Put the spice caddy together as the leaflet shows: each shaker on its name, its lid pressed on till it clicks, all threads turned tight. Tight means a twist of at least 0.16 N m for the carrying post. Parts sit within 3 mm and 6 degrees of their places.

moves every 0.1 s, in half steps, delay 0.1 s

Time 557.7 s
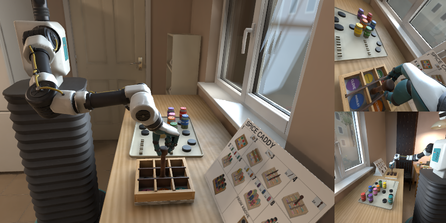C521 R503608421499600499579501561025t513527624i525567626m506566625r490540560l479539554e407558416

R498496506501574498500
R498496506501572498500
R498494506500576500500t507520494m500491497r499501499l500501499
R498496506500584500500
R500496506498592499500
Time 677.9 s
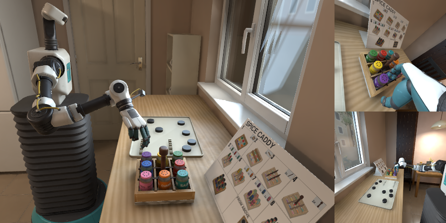C521 R476611442503600498569497427057t515511625i524583625m506583625r490540566l479539560e383590446

B464478521
B468481518
B474485514
B482490510
B491495505
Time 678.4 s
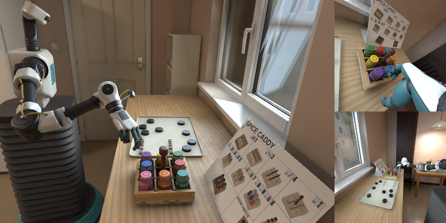C521 R469611437503600499573497432057t515511625i524583625m506583625r490540566l479539560e376591436

hold
hold
R503498503
hold
hold
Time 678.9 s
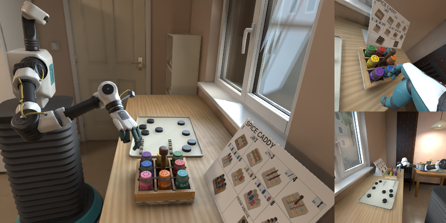C521 R469611438503600498574497432057t515511625i524583625m506583625r490540566l479539560e375591435

hold
hold
hold
R499496521500492500500
R499494542500482500500
